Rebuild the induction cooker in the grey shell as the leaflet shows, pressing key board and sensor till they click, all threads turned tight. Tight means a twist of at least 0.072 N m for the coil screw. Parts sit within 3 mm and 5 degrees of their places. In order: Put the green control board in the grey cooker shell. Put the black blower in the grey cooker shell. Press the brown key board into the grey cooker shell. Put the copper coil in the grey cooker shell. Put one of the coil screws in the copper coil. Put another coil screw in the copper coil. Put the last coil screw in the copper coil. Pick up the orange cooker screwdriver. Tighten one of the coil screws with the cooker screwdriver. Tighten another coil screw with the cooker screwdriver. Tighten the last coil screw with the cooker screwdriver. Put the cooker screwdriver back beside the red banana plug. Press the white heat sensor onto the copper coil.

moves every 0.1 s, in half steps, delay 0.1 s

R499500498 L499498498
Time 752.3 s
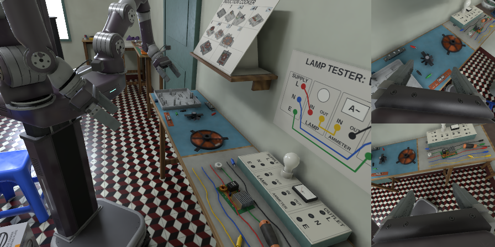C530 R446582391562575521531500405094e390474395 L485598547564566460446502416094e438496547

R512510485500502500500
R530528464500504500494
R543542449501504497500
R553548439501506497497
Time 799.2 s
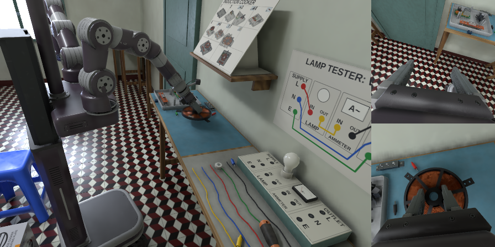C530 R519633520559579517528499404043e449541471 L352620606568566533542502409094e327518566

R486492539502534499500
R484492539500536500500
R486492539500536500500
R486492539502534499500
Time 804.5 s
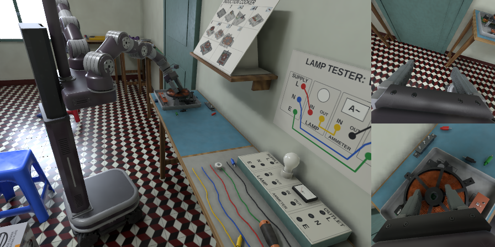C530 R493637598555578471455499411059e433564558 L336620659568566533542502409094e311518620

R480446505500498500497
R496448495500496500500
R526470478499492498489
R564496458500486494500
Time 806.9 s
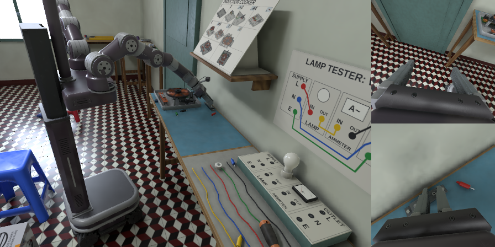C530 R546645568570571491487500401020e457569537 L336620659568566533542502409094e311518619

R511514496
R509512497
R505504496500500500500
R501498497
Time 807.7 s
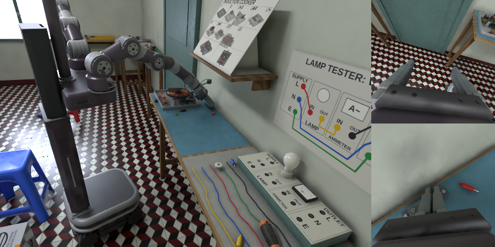C530 R548648568570571491487500401008e459573537 L336620659568566533542502409094e311518619

hold
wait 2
R499480498
R496460499
R485448512500496500500
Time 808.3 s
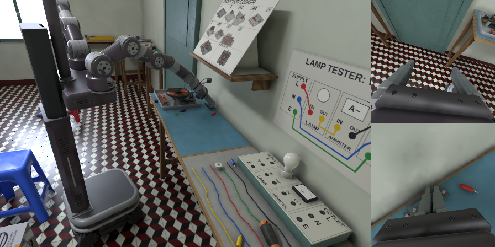C530 R548645568570570491487500401008e459572537 L336620659568566533542502409094e311518619

R473444526500492500500
R455454548500486500500
R438470564500482500500
R432476573500480500500
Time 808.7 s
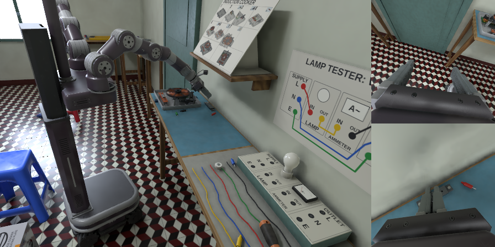C530 R540635577571570497496500400008e454561539 L336620659568566533542502409094e311518619

R431478575501478502500
R430478573501478502500
R430478573500480500500e462486520 Le498500501
R430478573500480500500e462488520
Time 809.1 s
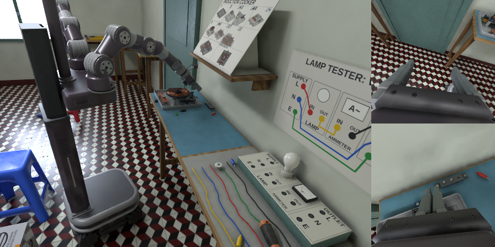C530 R525630593571570508511500401008e446555543 L336620659568566533542502409094e311518619

R432478573501478502500e467486520
R437480567501480502500
R447482555500484500500
R471488531500490500500
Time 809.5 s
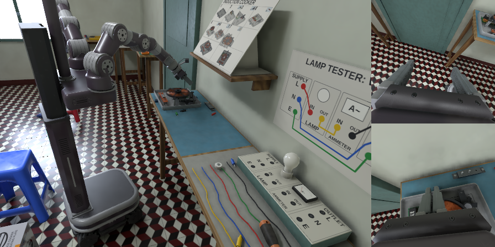C530 R511626609569570518526500403008e438552547 L336620659568566533542502409094e311518620

hold
R499500498
hold
hold
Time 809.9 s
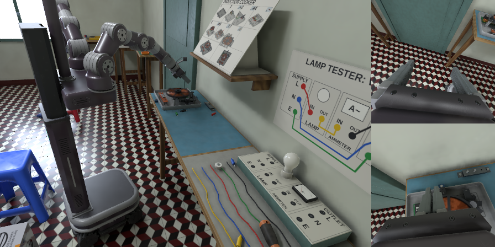C530 R509625612568571520529500404008e436552549 L336620659568566533542502409094e311518620

hold
R521512486
R541528477
R545534478
R538530482502498499500
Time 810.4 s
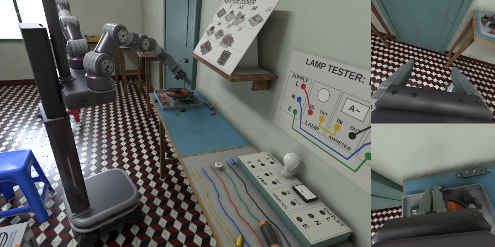C530 R513629610568571520528500404008e439554548 L335620659568566533542502409094e311518620

R521524486
R506516494
R501514497
R499514498
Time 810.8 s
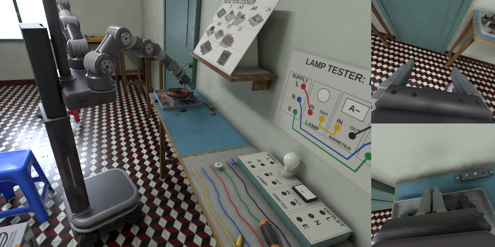C530 R519635607568571521529500404008e442559548 L336620659568566533542502409094e311518620

R499516498
R499512498
R499506498
hold
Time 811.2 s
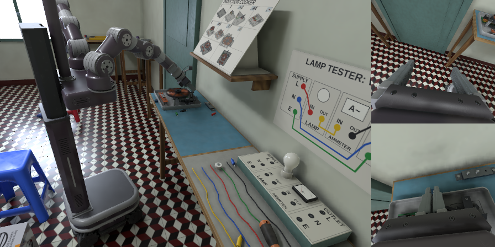C530 R519638607568570521529500404008e443562548 L336620659568566533542502409094e311518620

hold
R499500498500500500512
hold
hold
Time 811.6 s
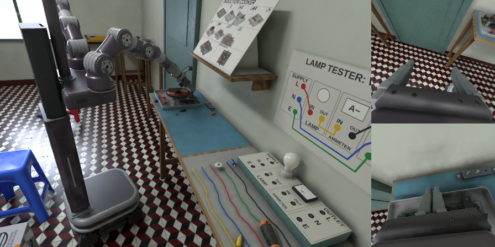C530 R519639607568570521529500404009e443562548 L336620659568566533542502409094e311518620

hold
R492484494
R477460489
R478452474500502500500
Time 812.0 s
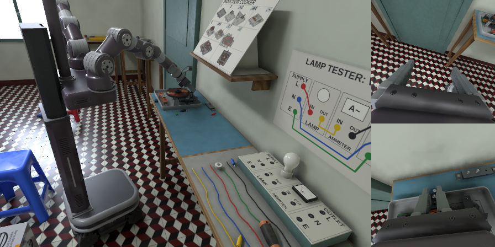C530 R518638607568570521529500404020e442561548 L336620659568566533542502409094e311518620

R497462455501508502500
R525482438501512502500
R550506425500514500500
R564518418500516500500
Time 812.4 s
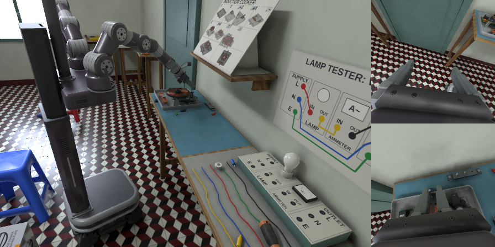C530 R517630599568571518525501403020e441553543 L335620659568565533542502409094e311518620

R566520415500516500500
R563518421500516500500
R556516430500514500500
R539510448499510498500
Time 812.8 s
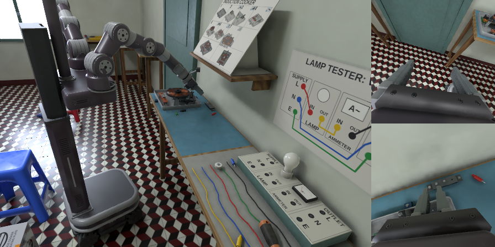C530 R531635581570571510513501401020e448555537 L336620659568566533542502409094e311518620

R517504475
hold
hold
hold
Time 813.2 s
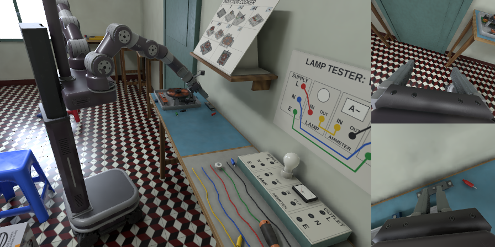C530 R537636575571570507509501400020e451557534 L336620659568566533542502409094e311518620

R515516499
R529534503500502500500
R529538503
R524530502500500500500
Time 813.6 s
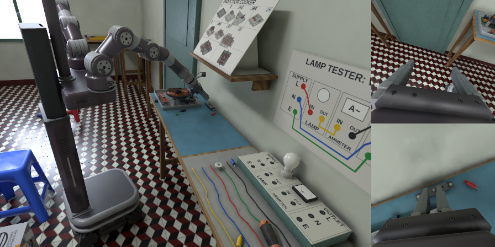C530 R540640575571571506508500400020e453561536 L335620659568566533542502409094e311518620

R517520500500500500500
R512516498
R512514498
R513512500
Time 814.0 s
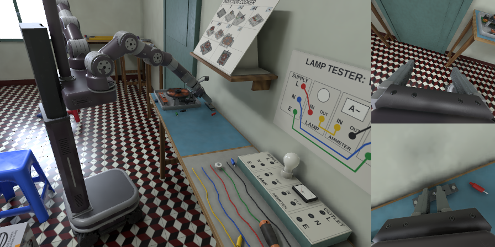C530 R544646576570571505508500400020e457567537 L336620659568566533542502409094e311518620

R506508500
hold
hold
hold
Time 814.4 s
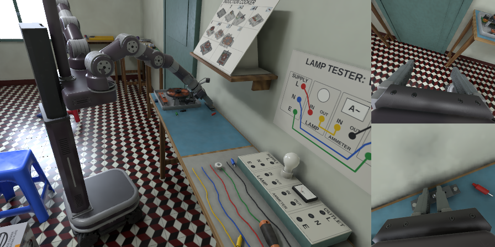C530 R545648576570571505508500400020e458570537 L336620659568566533542502409094e311518620

hold
R501498497500500500480
hold
hold
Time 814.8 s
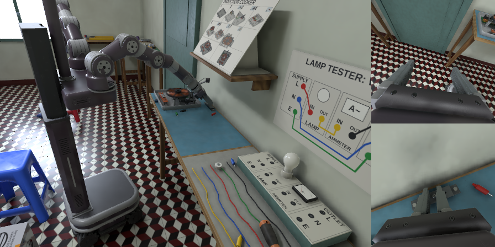C530 R546648576570571505508500400008e458570537 L336620659568566533542502409094e311518620

hold
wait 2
R499480498
R497460499
R484444508e485460499
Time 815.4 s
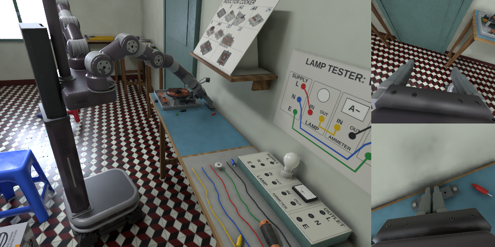C530 R546647576571571506508500400008e458569537 L336620659568566533542502409094e311518620

R467440520501502502500e475454507 Le501500502
R447448536501506502500
R429460546500506500500
R421466553498506501500
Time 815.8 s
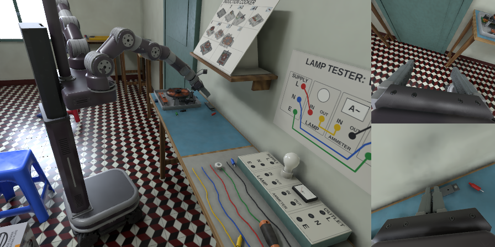C530 R539635581570571505506501400008e452559539 L336620659568566533542502409094e311518620

R419468554499508503500
R419470554501508502500
R419474554500506500500
R417478554500506500500
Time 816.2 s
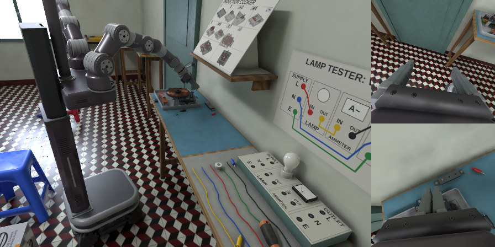C530 R521628593571571501501500400008e442553545 L336620659568566533542502409094e311518620

R418482556500508500500
R418486556501508502500
R416492557501506502500
R415496555500506500500
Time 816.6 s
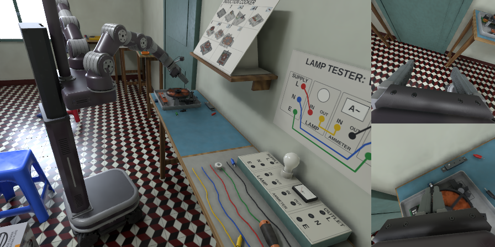C530 R504624606571571497496500400008e433553553 L336620659568566533542502409094e311518620

R416498557500506500500
R416502557500506500500
R417504554501506502500
R426504549501506502500
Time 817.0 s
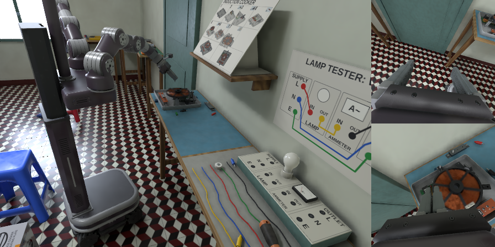C530 R485624620570571493491500400008e423558562 L336620659568566533542502409094e311518620

R439502543500506500500
R464502523
R489500504502500499500
hold
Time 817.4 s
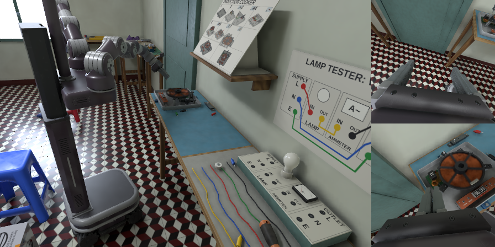C530 R472625629570571490487499401008e417567569 L335620659568566533542502409094e311517620

hold
hold
hold
hold
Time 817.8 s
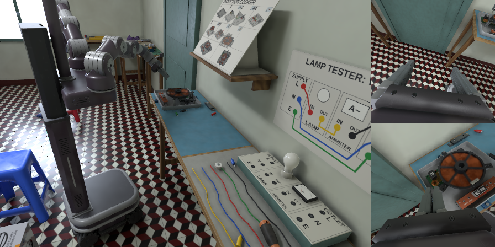C530 R472625629570571491487500401008e417567569 L336620659568566533542502409094e311518620

hold
hold
R514510480
R526524465
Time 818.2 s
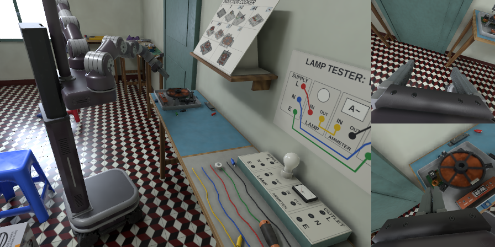C530 R472625628570571491487500401008e417567569 L336620659568566533542502409094e311518620

R528530460
R527528463
R519524474
R508518487
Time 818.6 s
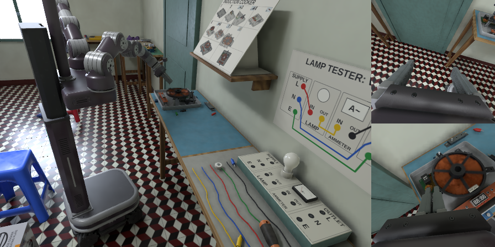C530 R479631621570571491487500401008e420564565 L336620659568566533542502409094e311518620

R502516493
R501514496
R501514497
R499512498
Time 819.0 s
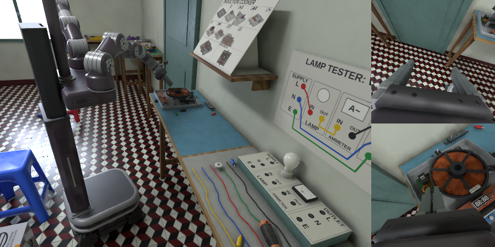C530 R479635620570571491487500401008e421566564 L336620659568566533542502409094e311518620

R499512498500498500500
R499512498
R499514498
hold
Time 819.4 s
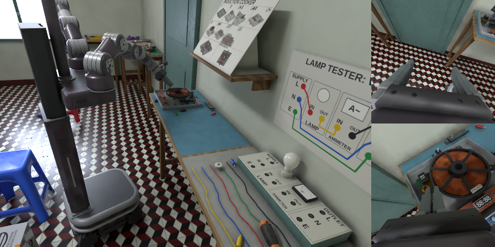C530 R479636620571570491488500401008e421568564 L335620659568565533542502409094e311518620

hold
R501502496
R501494496
R501494497
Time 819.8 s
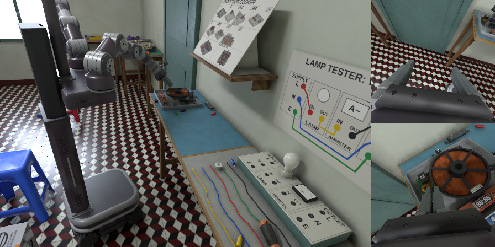C530 R479636620570571491488500401008e421568564 L335620659568566533542502409094e311518620

R502496499
R501502497
R501506496
hold
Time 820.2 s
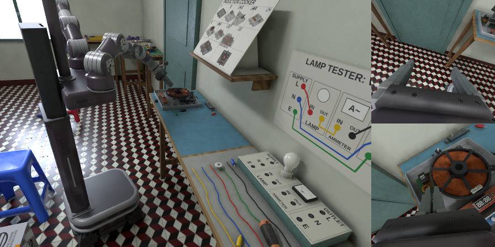C530 R480636620570571491488500401008e421567564 L336620659568566533542502409094e311518620

hold
R499504498
hold
hold
R499496498
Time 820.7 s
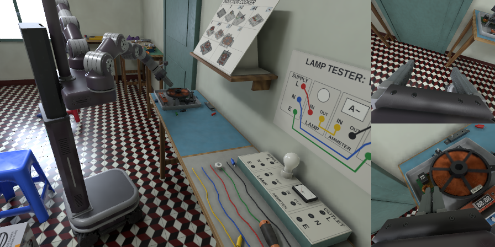C530 R480636620570571491488500401008e421568564 L335620659568566533542502409094e311518620

R499492498
R499492498
R497500497
R497504497
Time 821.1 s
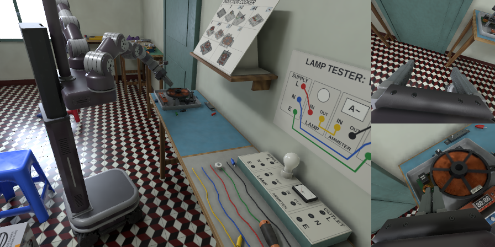C530 R480636620570571491488500401008e421567564 L336620659568566533542502409094e311518620

R497506497
R499504498
hold
hold
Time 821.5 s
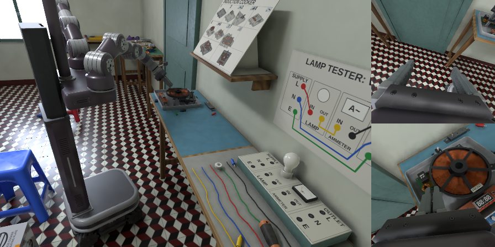C530 R479637620570571491488500401008e421568565 L336620659568566533542502409094e311518620

hold
R499502496
R499506496
R499504498
hold
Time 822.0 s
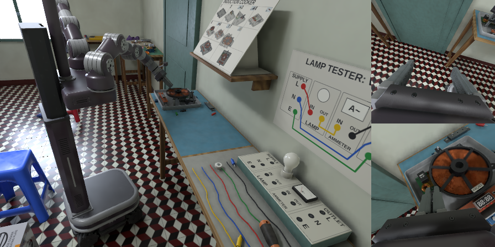C530 R479638620570571491488500401008e421568565 L336620659568566533542502409094e311518620

hold
R499498498500500500512
hold
hold
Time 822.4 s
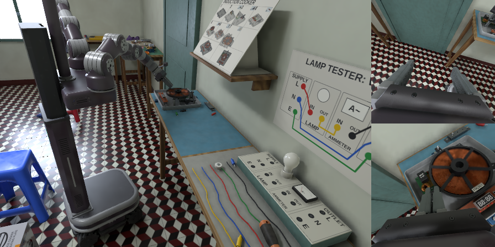C530 R479638620570571491488500401019e421569565 L336620659568566533542502409094e311518620

hold
R490486497
R476462498
R480450492
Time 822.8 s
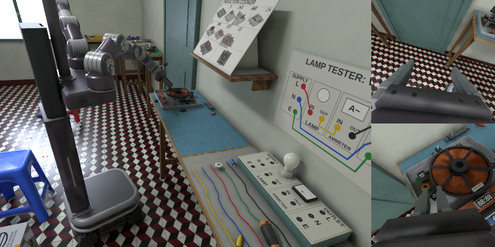C530 R478637620570571491488500401020e420568565 L336620659568566533542502409094e311518620

R505458479500498500500
R540476463500494500500
R569494450500492500500
R584508443500492500500
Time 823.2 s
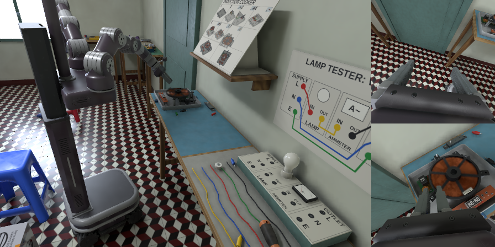C530 R480629617570571493490500400020e421558561 L335620659568566533542502409094e311518620

R588510442500492500500
R588510444500492500500
R586510444500492500500
R586510442500492500500
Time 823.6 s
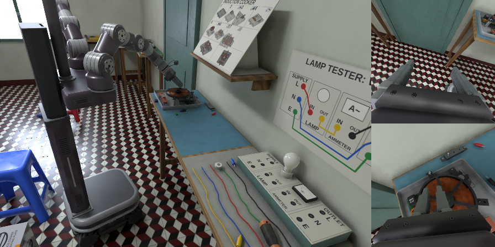C530 R499631604570571498497500400020e431554553 L336620659568566533542502409094e311518620

R586508442501492497500
R588508444501492497500
R586508444500492500500
R583508446500492500500
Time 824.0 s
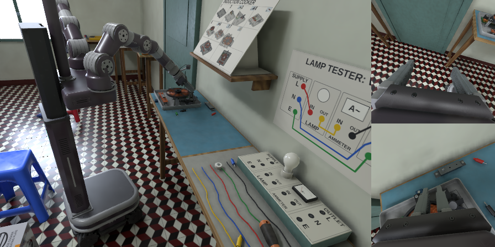C530 R518634592571571502503500400020e442554545 L336620659568566533542502409094e311518620

R575506453501492497500
R555504464
R524500483500498500500
R503498497
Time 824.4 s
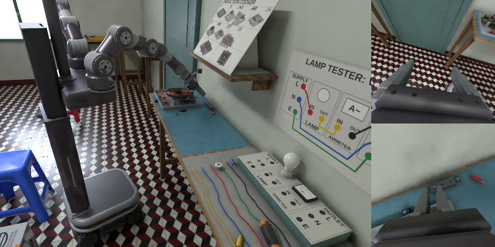C530 R534636582570571506508500400020e451556539 L336620659568566533542502409094e311518620

R500496500
hold
R508508499
R522526501
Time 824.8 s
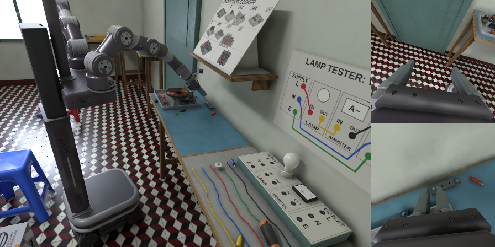C530 R535636582570571506509500400020e451556539 L335620659568566533542502409094e311518620

R527538503501500497500
R525534504
R520526503
R515520501
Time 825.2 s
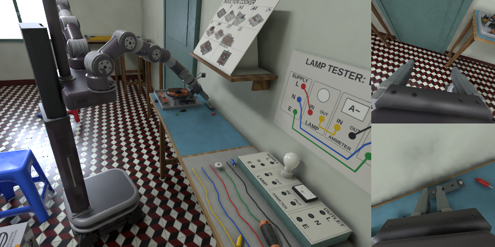C530 R540643583571570506508500400020e455564541 L336620659568566533542502409094e311518620

R513516500
R513514500
R508510499
R503504497
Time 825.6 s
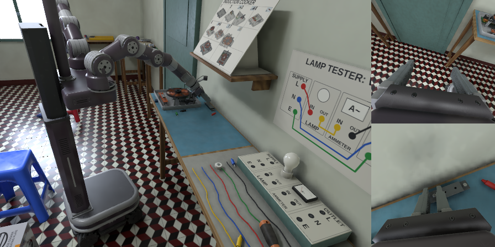C530 R543647583571570506508500400020e457570542 L336620659568566533542502409094e311518620

hold
hold
hold
R499498498500500500480
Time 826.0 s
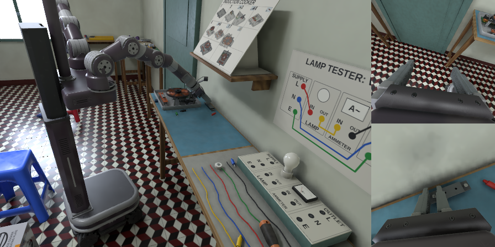C530 R544648583571570506508500400020e457571541 L336620659568566533542502409094e311518620

hold
hold
hold
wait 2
R499480498
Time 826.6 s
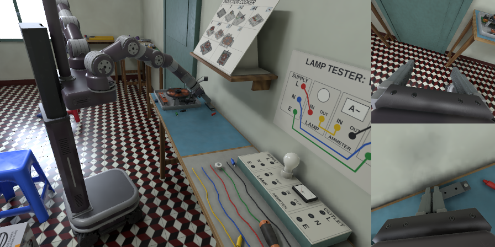C530 R544648583571570506508500400008e457571542 L336620659568566533542502409094e311518620

R497460497e494474494
R483446493e485452493 Le501500502
R464440489499496498500
R438448486497494499500
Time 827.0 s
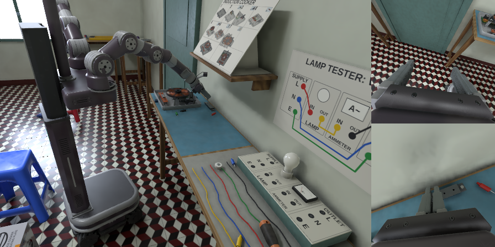C530 R541639583571570507509500400008e455565540 L336620659568566533542502409094e311518620

R415462481497492499500
R407470477497492497500
R405472478497490497500
R404474481497488499500
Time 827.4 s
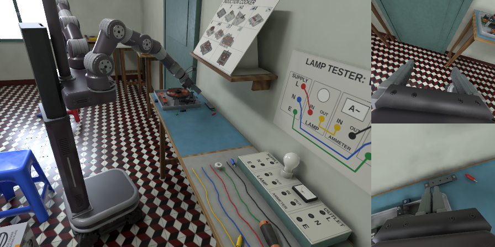C530 R523630579573568511516498401008e443551535 L335620659568566533542502409094e311518620

R404476481498486501500e439454466 Le502500499
R403480483498484501500e444448469 Le504500499
R402484488500482500500e450448473 Le504500499
R400490493501478504500e453452474 Le502500499
